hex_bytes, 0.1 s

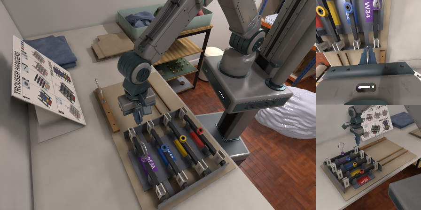R -51 496 371, 0 100 0, -88 0 -47, 4. Base. Camera 647, 3 75 66, 100 -4 0

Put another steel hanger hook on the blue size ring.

9507808087FD7F87E5FFF800800800
